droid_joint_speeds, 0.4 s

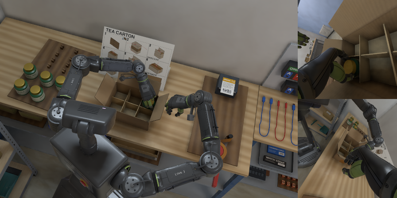R joints 99 36 -91 83 130 -78 -63, 473 -93 245, -1 0 -100, -32 95 0, 18, tips 15 30 125, 21 63 125, 4 63 125, -12 64 121, -28 66 109. L joints 85 36 -96 79 125 -64 -99, 512 97 97, 24 -16 -96, 56 83 1, 47, tips 14 -16 124, 24 -77 125, 7 -79 126, -10 -43 56, -22 -42 51. Torso joints 428. Base. Camera -219 -421 1582, 43 30 -85, 66 -75 7

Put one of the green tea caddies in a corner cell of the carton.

[0.00, 0.00, 0.00, -0.01, 0.00, 0.00, 0.00, 0.81, 0.000, 0.000, 0.000, 0.000, 0.000, 0.000, 0.000, 0.000, 0.000, 0.000, 0.000, 0.000, 0.000, 0.000, 0.000, -0.02, -0.01, 0.00, -0.02, 0.00, 0.00, -0.01, 0.66, 0.004, 0.000, 0.001, 0.000, 0.000, 0.000, 0.000, 0.000, 0.000, 0.000, 0.000, 0.000, 0.000, 0.000, 0.000, 0.000, 0.000, 0.000, 0.000]
